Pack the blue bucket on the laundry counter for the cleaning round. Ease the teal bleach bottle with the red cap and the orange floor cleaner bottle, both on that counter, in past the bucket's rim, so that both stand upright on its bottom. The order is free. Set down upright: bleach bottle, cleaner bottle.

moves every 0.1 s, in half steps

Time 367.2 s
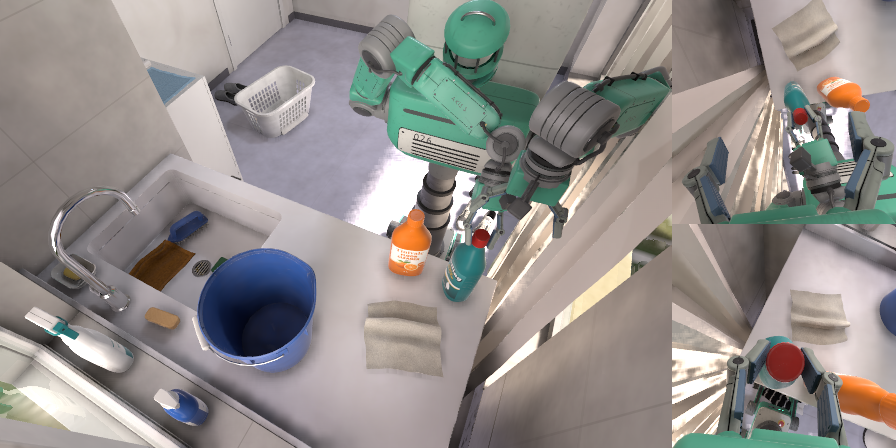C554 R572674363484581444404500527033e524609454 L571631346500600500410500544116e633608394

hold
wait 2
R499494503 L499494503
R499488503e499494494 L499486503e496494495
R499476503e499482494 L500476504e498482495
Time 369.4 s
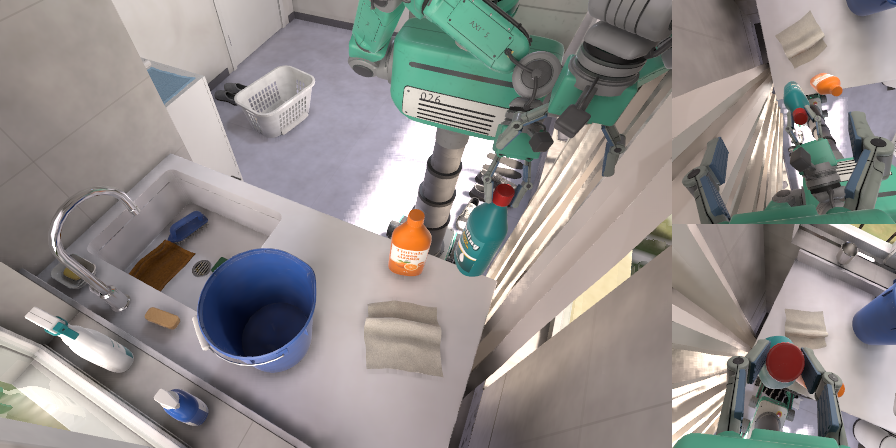C554 R572636363484581444404500527033e524572455 L571592345500600500410500544116e632572394

R499450507e499460494 L498454505e496462495
R499450507e499460494 L498456505e496460495
R499450507e500460496 L499456507e498460495
R498456505e501462493 L499460507e501462493
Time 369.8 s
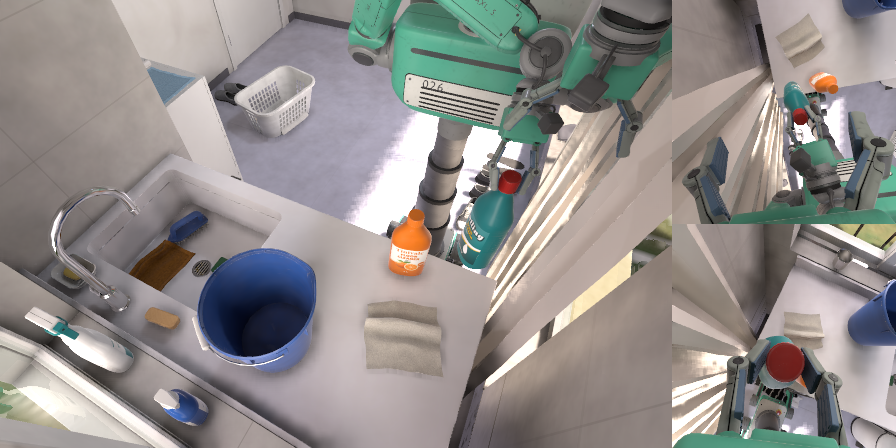C554 R572627363484581444404500527033e524563455 L571583345500600500410500544116e633563394

R498466505e501468493 L500470504e503466492
R500478504e502484490 L500482504e499482494
hold
hold
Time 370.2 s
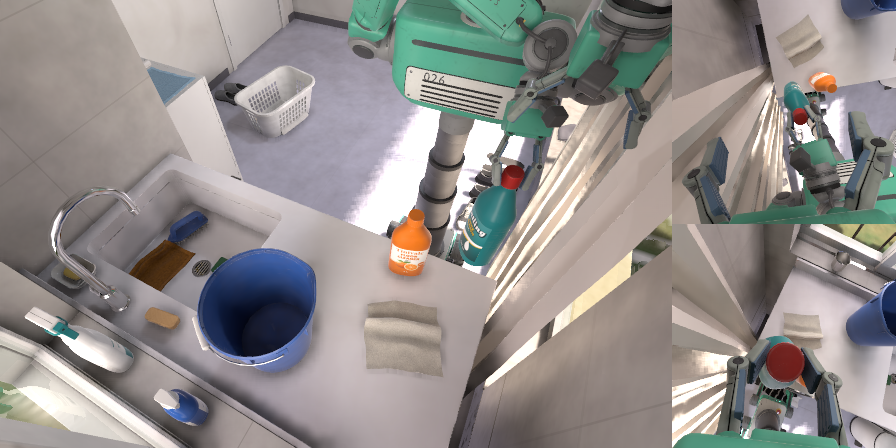C554 R572625363484581444404500527033e525558454 L571581345500600500410500544116e634558394

hold
R499490507
hold
hold
R478488501
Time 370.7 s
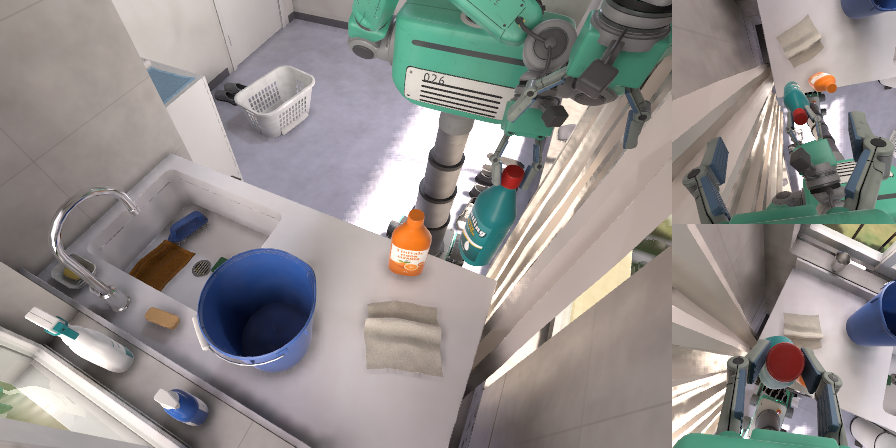C554 R572624363484581444404500527033e524558454 L571581345500600500410500544116e634558394

R454482495500498500500
R423476489500496500500
R403472485500494500500
R391470482498494501500e417506500
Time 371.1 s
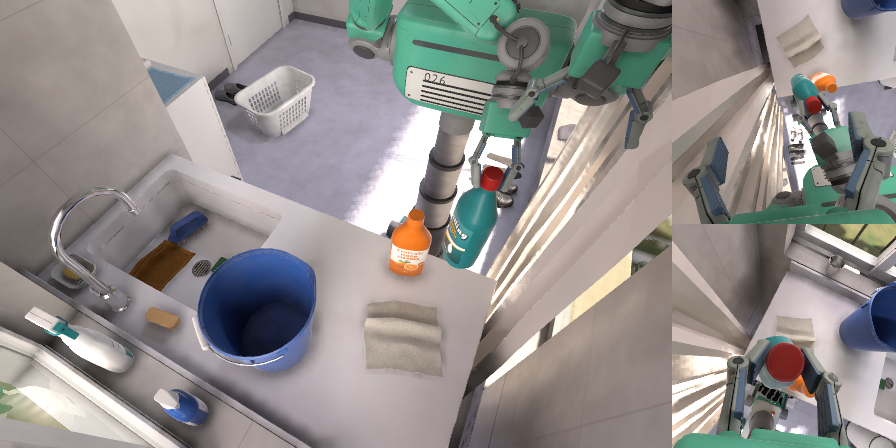C554 R559622360486581443403500525033e514557455 L571581345500600500410500544116e634558394

R388468481498492501500
R389470482500492500500
R391468482500492500500
R392468481500492500500e423526500
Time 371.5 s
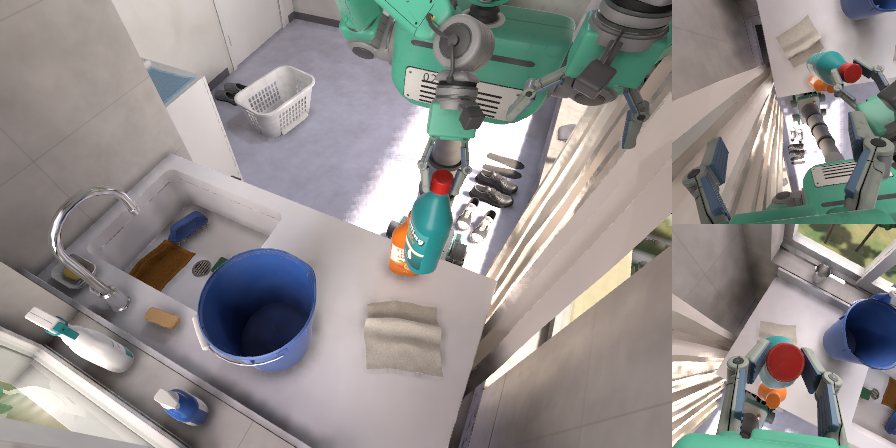C554 R536617354489581443402500519033e496559457 L571581345500600500410500544116e634558394

R392468481498490501500
R392470481498490501500
R391470482498490501500
R391472482500492500500
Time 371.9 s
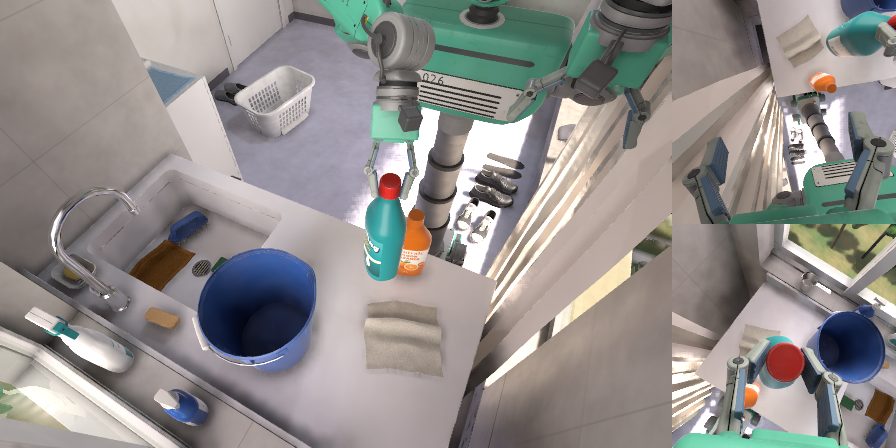C554 R513612349493581442401500512033e482564459 L571581345500600500410500544116e634558394

R390474480500492500500e441544492
R390478480498492501500
R390484480498490501500
R390486480498492501500
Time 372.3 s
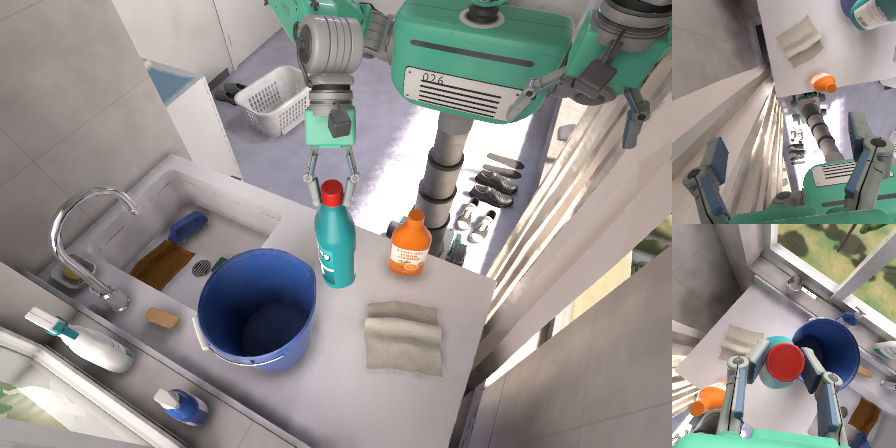C554 R493609345496581442400500506033e471572459 L571581345500600500410500544116e634557394

R391488482498492501500
R395490482498492501500
R402492483498494501500
R419492486500496500500
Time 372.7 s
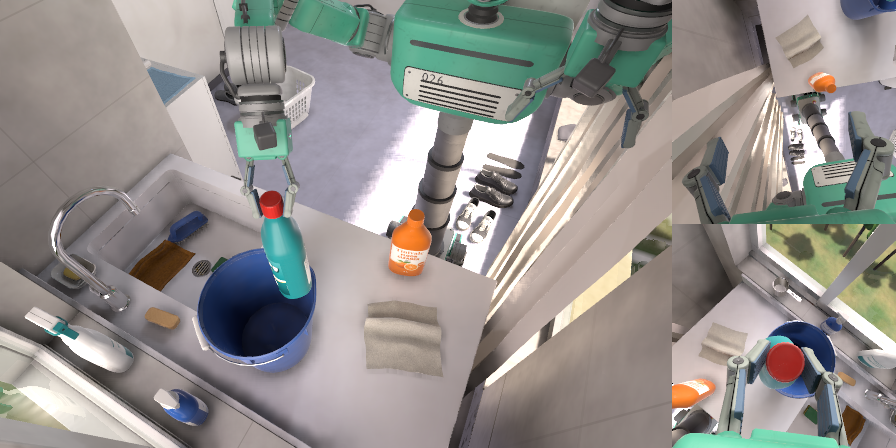C554 R467609339500581441400500500033e465580455 L570581345500600500410500544116e634557394

R445490490
R477490497
Re503518483
R508490507
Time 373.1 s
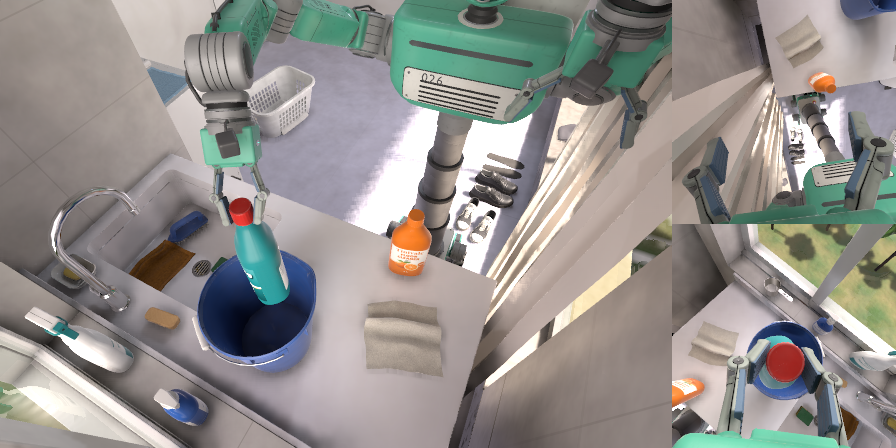C554 R459609337501581441400500499033e465584452 L570581345500600500410500544116e635557394

hold
hold
hold
hold
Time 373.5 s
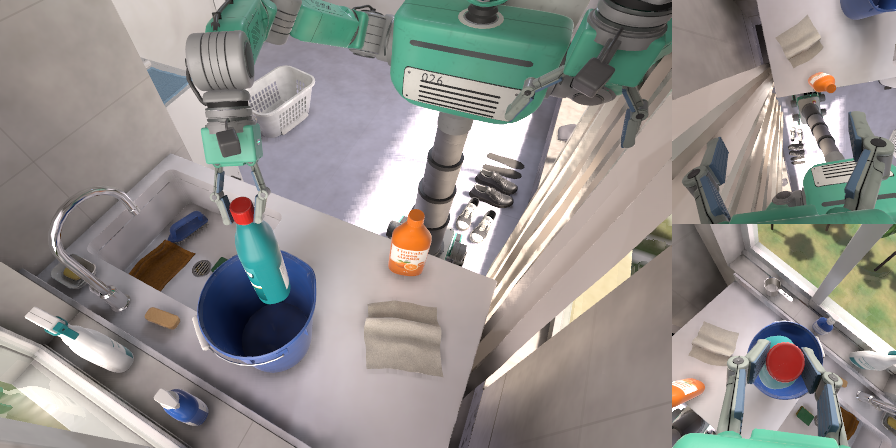C554 R459609337501581441400500499033e465585452 L570581345500600500410500544116e635557394

R507490506
R510488508
R510486508
R508488507
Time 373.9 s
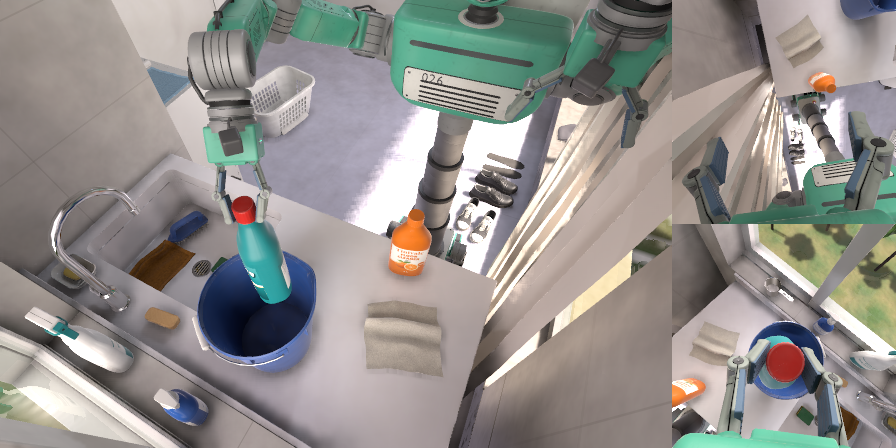C554 R460609337501581442400500499033e465584453 L570581345500600500410500544116e635557394

hold
hold
hold
hold
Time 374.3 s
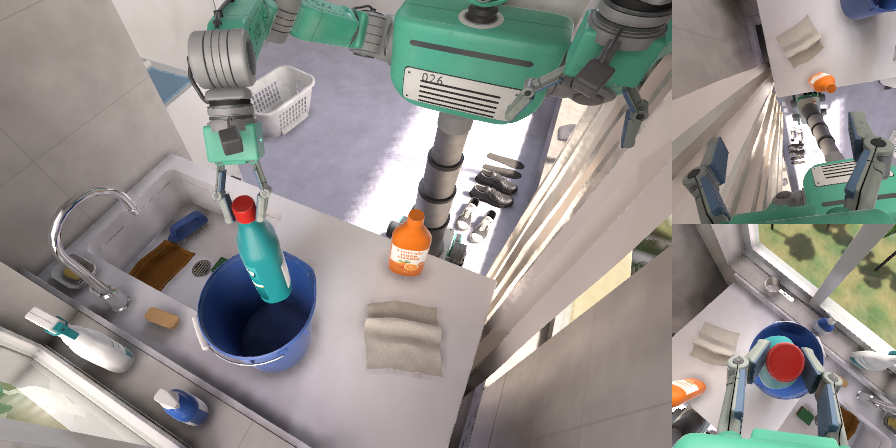C554 R460608337501581441400500499033e465584453 L570581345500600500410500544116e635557394

hold
R505512506
R505538506
R502572505
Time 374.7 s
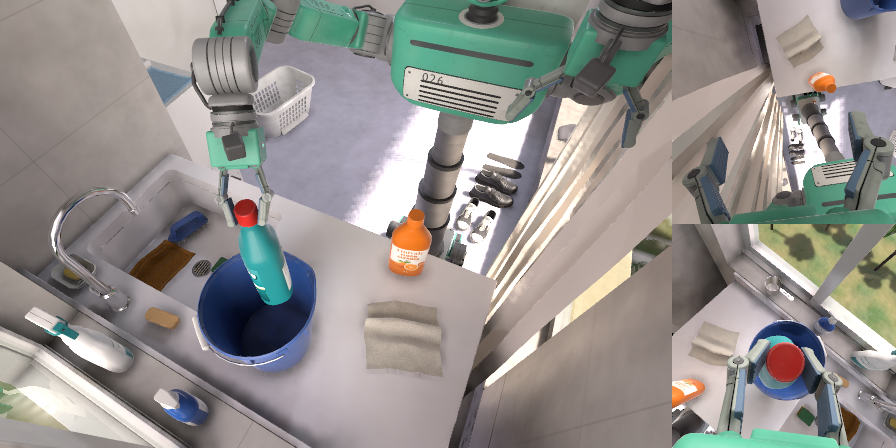C554 R460613337501581441400500499033e463585454 L570581345500600500410500544116e635557394

R500590504
R498604505
R501606506e475546494
R502608505
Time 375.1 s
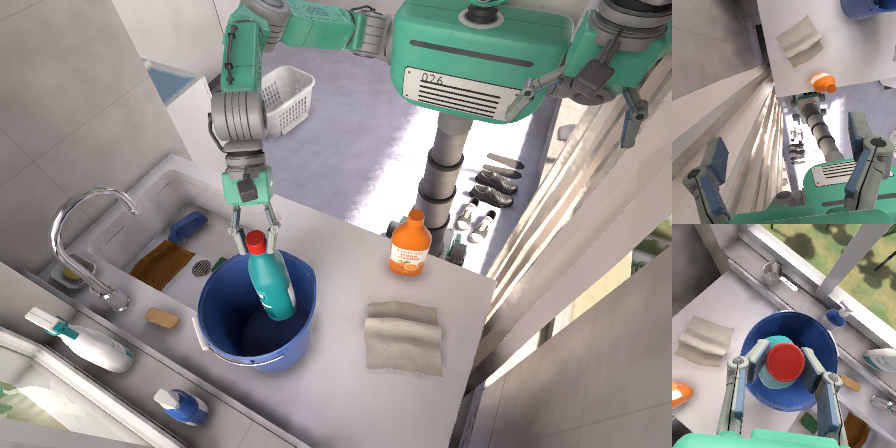C554 R459635337501581441400500499033e457591455 L570581345500600500410500544116e634557394

R502606505
R502600505
R504596505
R504580505e493546484
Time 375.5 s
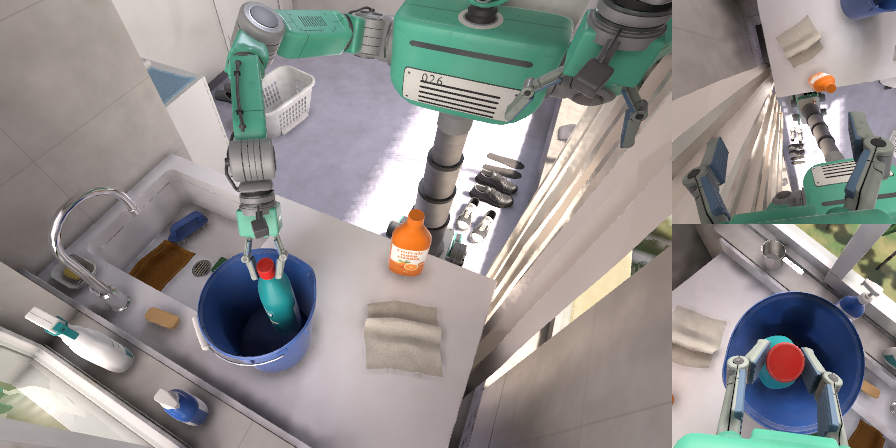C554 R459658337501581441400500499033e454599454 L570581345500600500410500544116e634558394

R505564506
R504544505
R504532505
R504522505
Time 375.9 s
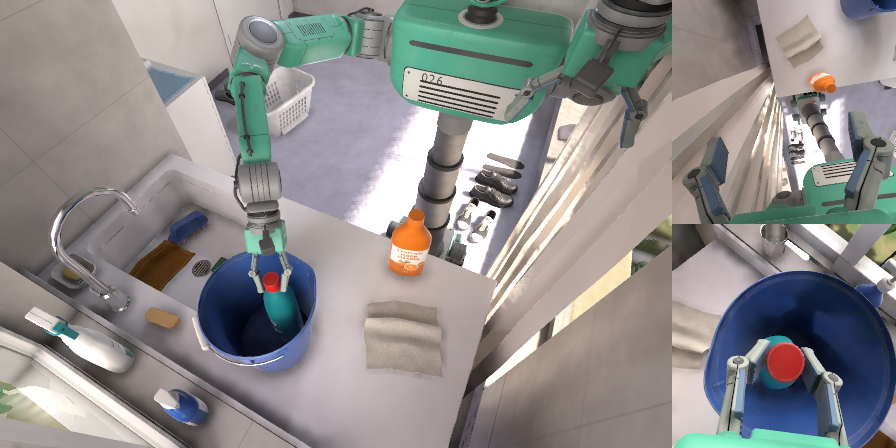C554 R459670337501581441400501499033e453604452 L570581345500600500410500544116e634557394

R505516506
R507506506
hold
hold
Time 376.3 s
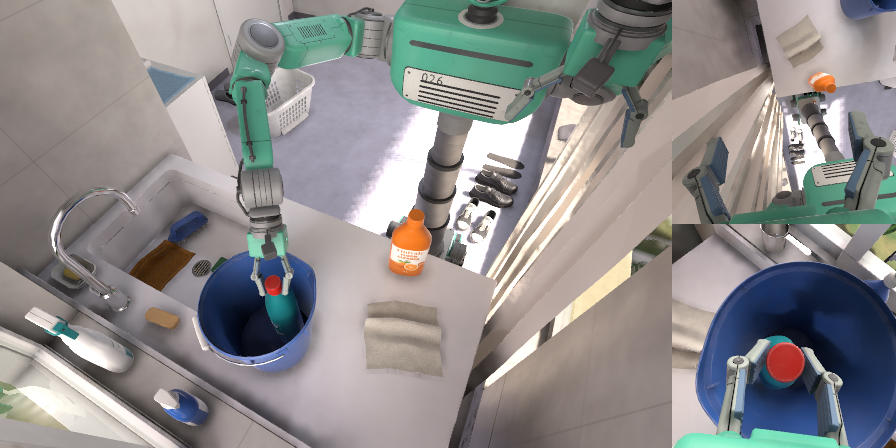C554 R459673338501581441400500499033e453606452 L570581346500600500410500544116e634557394

hold
R503496503500500500529
hold
hold
hold
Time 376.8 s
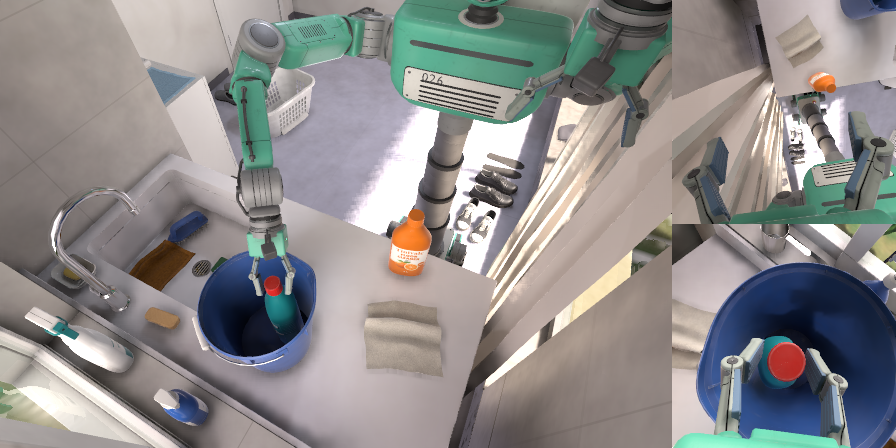C554 R459673338501581441400500499058e453606452 L570581346500600500410500544116e634557394

hold
hold
hold
hold
hold
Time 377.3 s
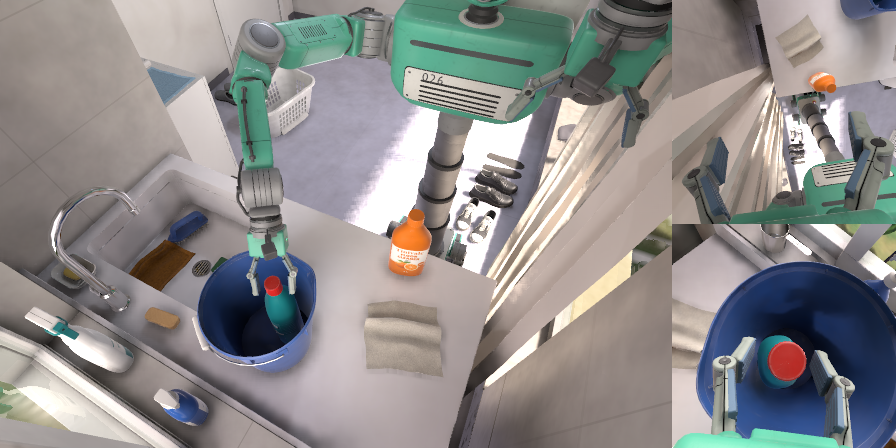C554 R459673338501581441400500499062e453606452 L570581346500600500410500544116e634558394

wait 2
R503498501
R501498502
R501496502
hold
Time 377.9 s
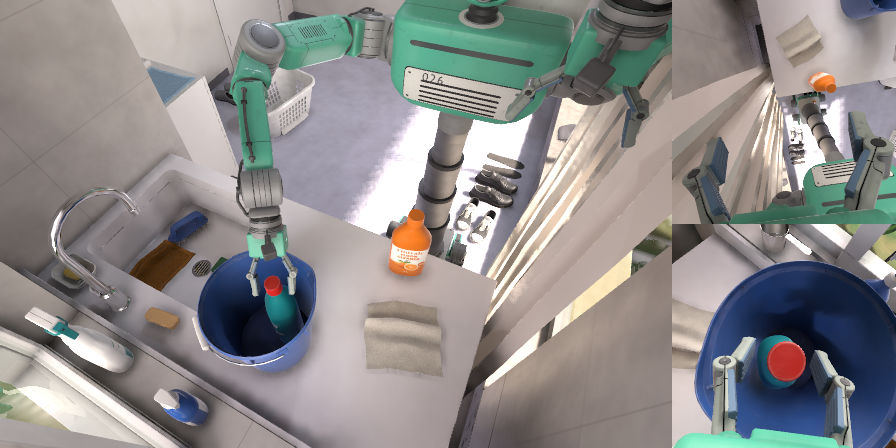C554 R459674337501581441400500499062e453606452 L570581346500600500410500544116e634558394

hold
R504476509
R506454517498498501500
R517432532498496501500
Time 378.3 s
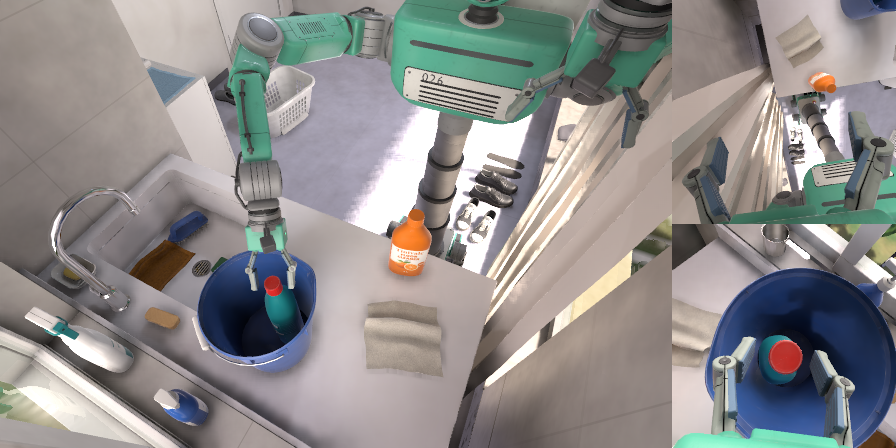C554 R459668339501581441400500498062e453603454 L570581345500600500410500544116e634558394

R532424547500494500500e488460536
R561434558501490502500e489460538
R581458562501484502522e492464535
R596482562502480499500e497470528
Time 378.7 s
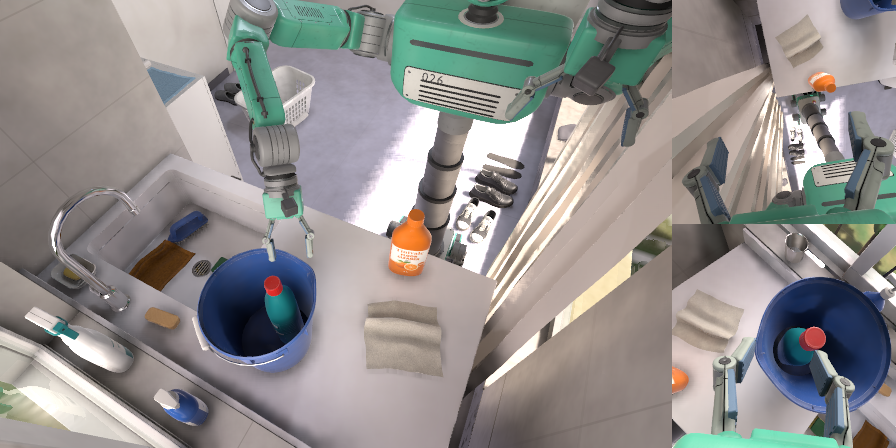C554 R472657351506581441401499490062e450594463 L570580346500600500410500544116e634558394

R600494560502480499500e498478521
R602502559502478499500
R603502558500476500500
R604506560500476500500
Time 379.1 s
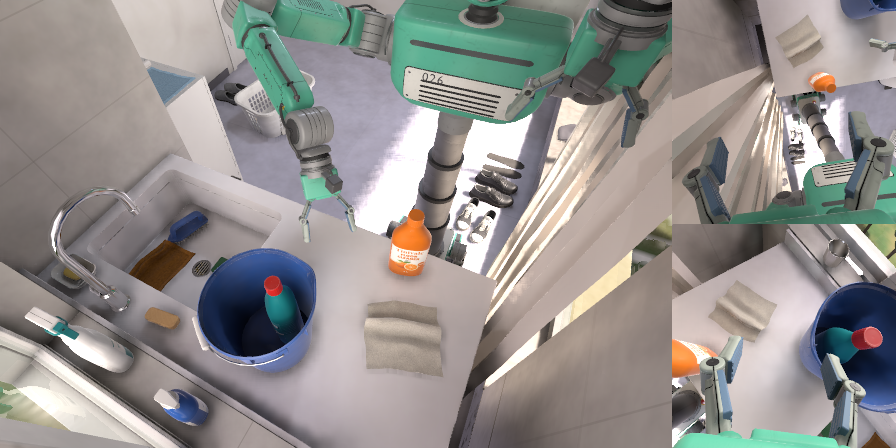C554 R492658363515581443403499474084e450588467 L570581346500600500410500544116e634558394

R604506560500476500500e507488501
R603506558502476499500
R602508559502476499500
R602510559502476499500
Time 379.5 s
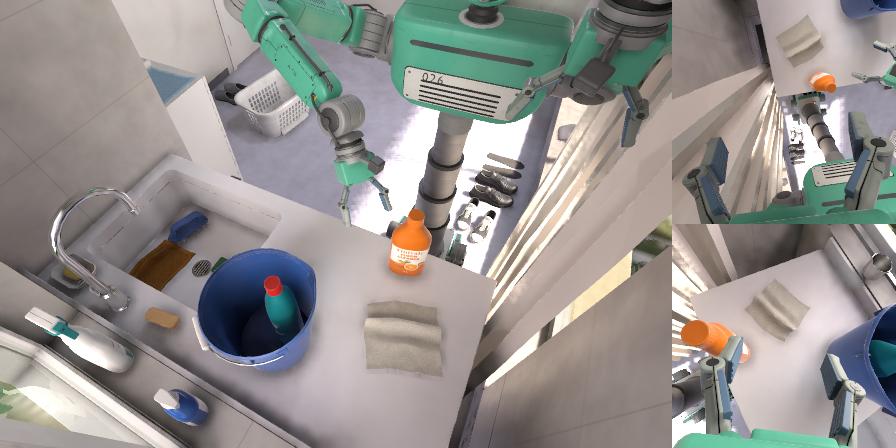C554 R512660375524581446409499459084e453583468 L570581346500600500410500544116e634558394

R602512559500478500500e520490482
R598514556500480500500
R593516554499484498500
R574514543501488497500
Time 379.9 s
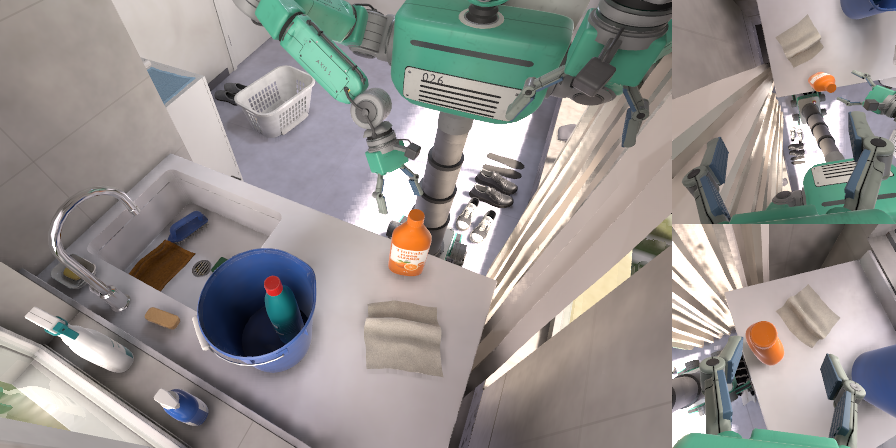C554 R531663386531581449415500447084e459579464 L571581346500600500410500544116e634558394

R554510532502492499500
R528506518
R511502510500498500500
hold
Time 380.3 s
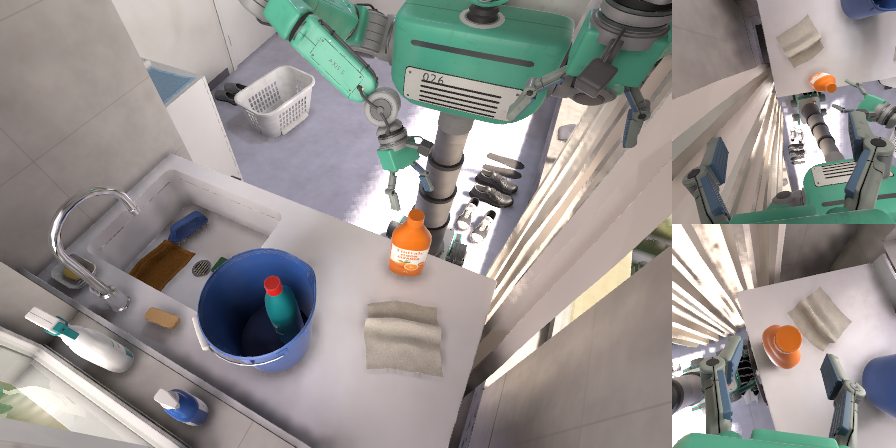C554 R537665389532581451416500445084e462578462 L571581345500600500410500544116e634558394

hold
hold
hold
R501498502
R498498501
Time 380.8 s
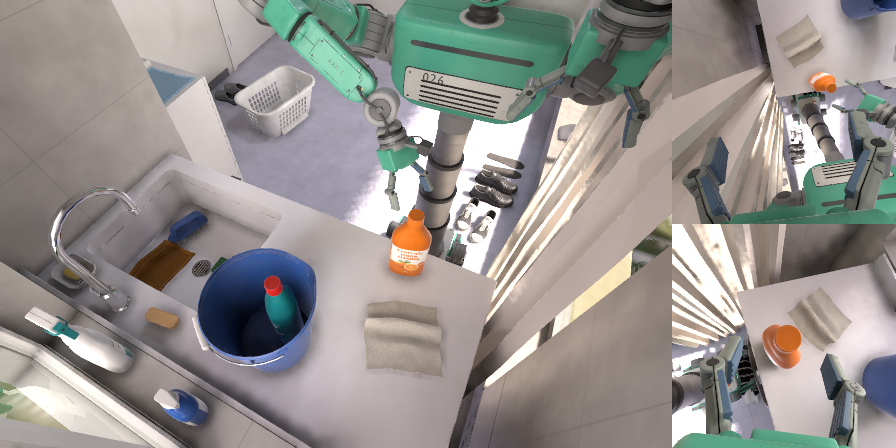C554 R537665389532581451417500445084e462578462 L571581345500600500410500544116e634558394

hold
R501498502
hold
hold
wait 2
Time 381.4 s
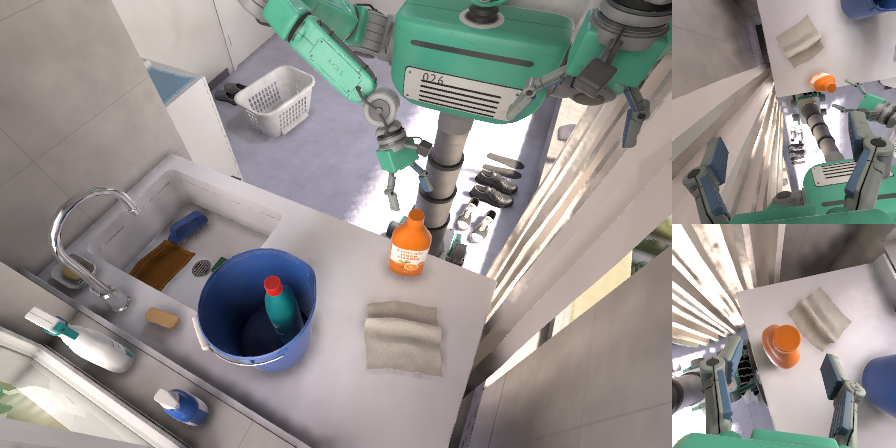C554 R536665388532581451417500445084e462578462 L571581345500600500410500544116e634558394

R506514495e500518480
R513530485
R519546474
R520550471
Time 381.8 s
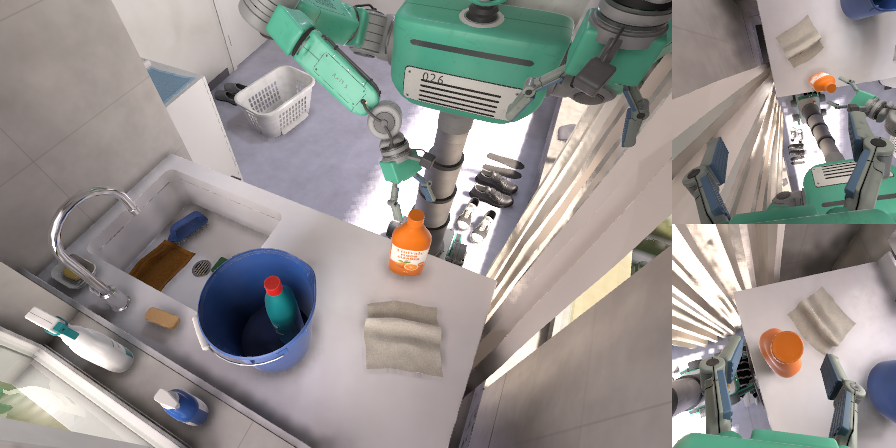C554 R538670385532581451417500445084e463582456 L570581346500600500410500544116e634558394

R518544476
R514530483
R507514492
hold
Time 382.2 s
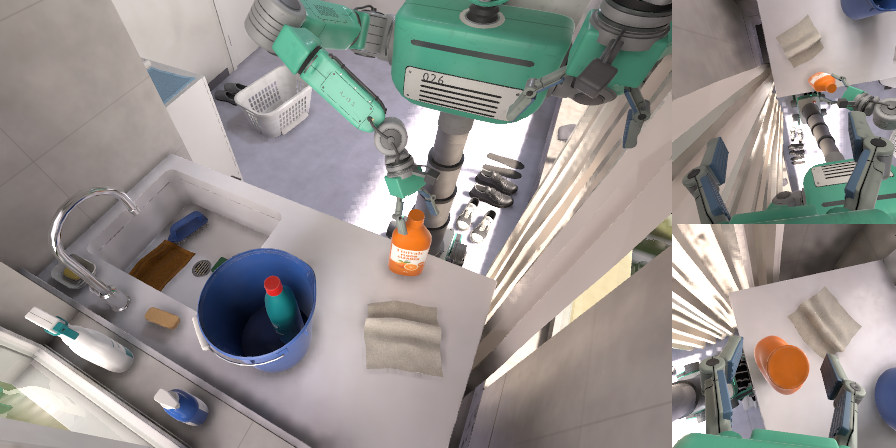C554 R541678381532581451417500445084e466588449 L571581345500600500410500544116e634558394

hold
R502498504500500500460
R502498504500500500460
R502498504500500500460
hold
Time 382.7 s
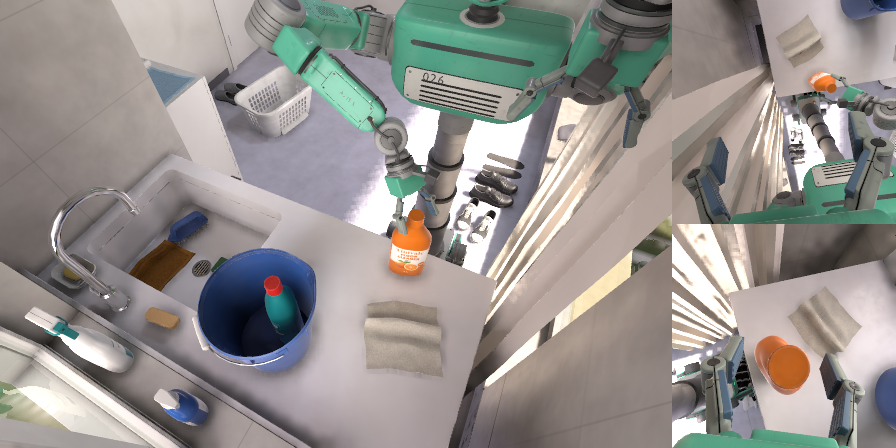C554 R541678381532581451416500445083e466588449 L571581345500600500410500544116e634558394

R500498504500500500460
R499498503500500500460
R501498502500500500460
R502496504498500501460
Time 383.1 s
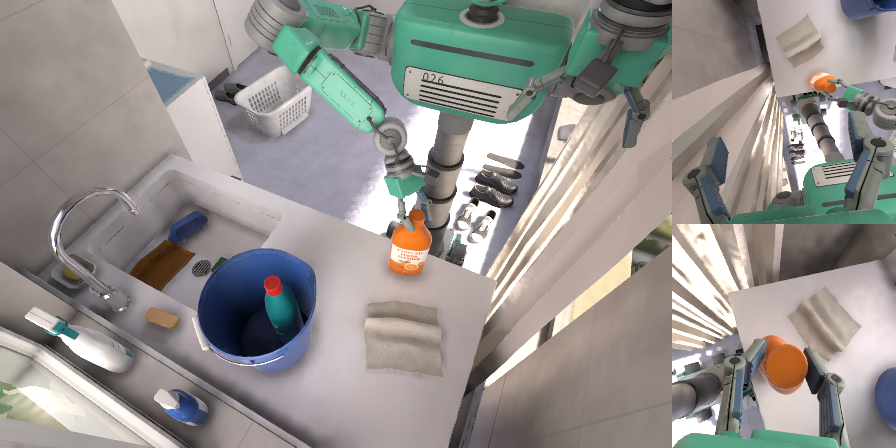C554 R541678381532581451416500445036e466588449 L571581345500600500410500544116e634558394

R502496505500500500460
hold
hold
hold
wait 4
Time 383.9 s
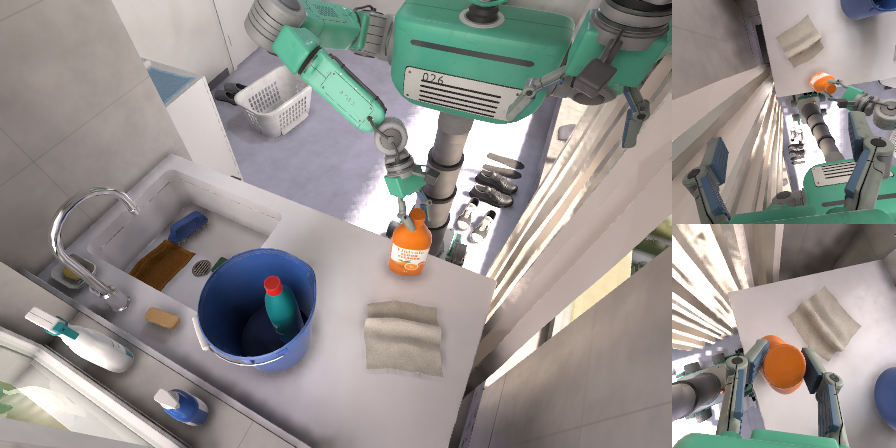C554 R541678381532581451416500445035e466588449 L571581345500600500410500544116e634558394

R502482504
R502462504
R498436501e503464525
R489416500498504501500e496462535
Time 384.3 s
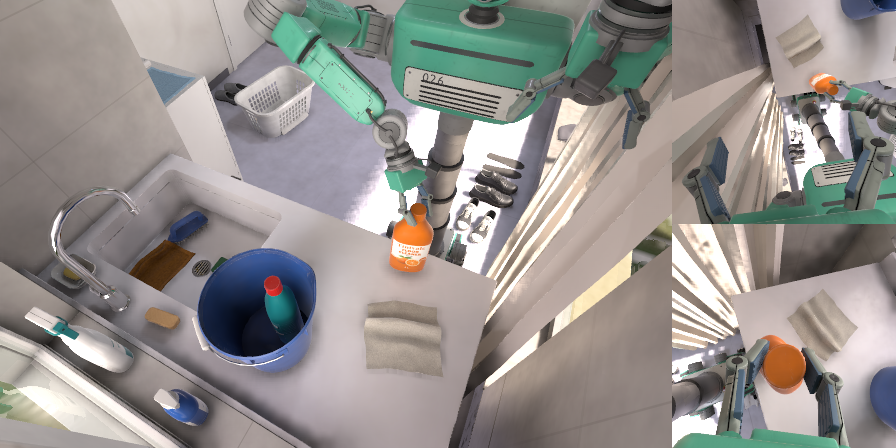C554 R541671381532581452416501445035e467584452 L571581345500600500410500544116e634558394

R473404495498510501500
R459398488498514501500
R445398481497516499500
R436402476497518499500e473490543
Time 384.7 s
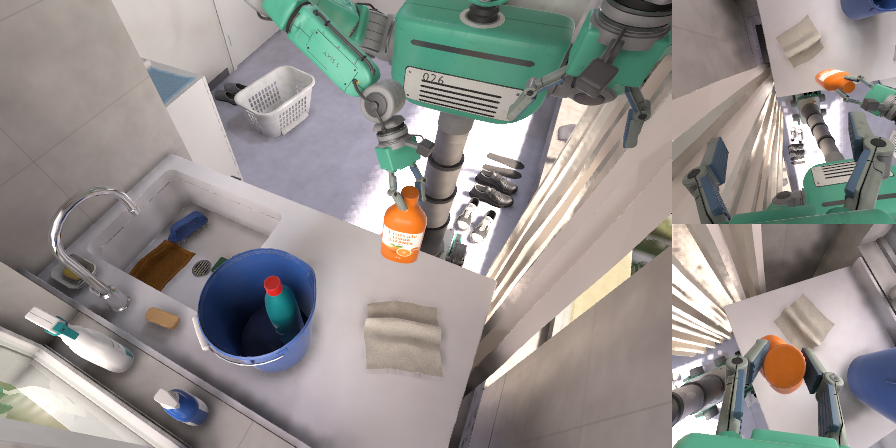C554 R532652377527581449411501454035e464576462 L571581345500600500410500544116e634557394

R429404475498520501500e475496536
R429406475498522501500e483494530
R429406475498524501500e488492527
R432408476498524501500
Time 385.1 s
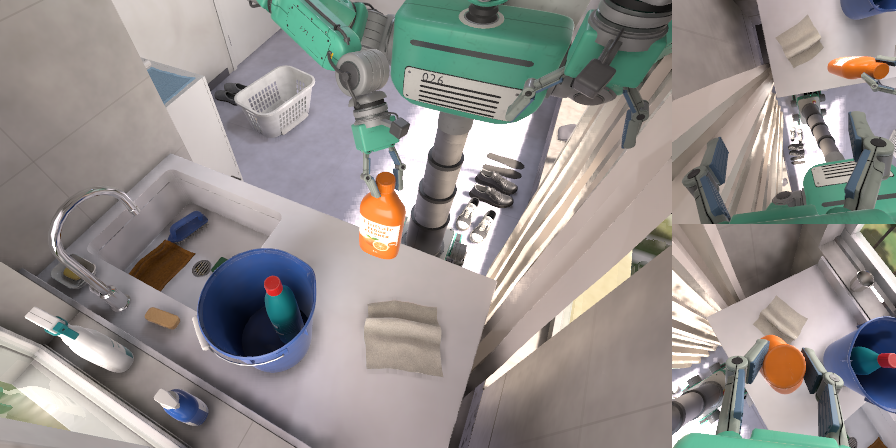C554 R517634371519581445405500468035e459574470 L570581345500600500410500544116e634557394

R432406476498524501500
R431404474498526501500
R428408473498526501500
R426412472498526501500e507494497
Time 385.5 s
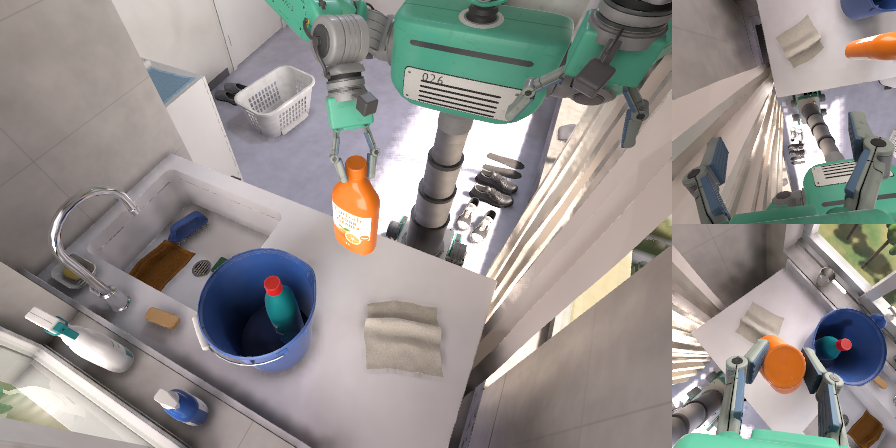C554 R501617365508581442401500486035e461570473 L570581345500600500410500544116e634558394

R421420470498526501500
R415432468498526501500
R407448465498524501500
R404460462498524501500
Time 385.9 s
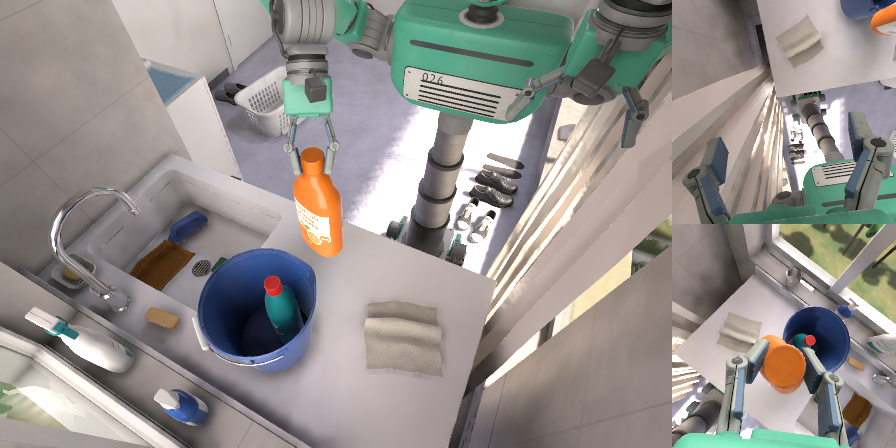C554 R483605357498581442400500503035e462570472 L570581345500600500410500544116e634557394

R399476462498524501500
R398486463498524501500e502530457
R397492461498522501500
R399492460498520501500
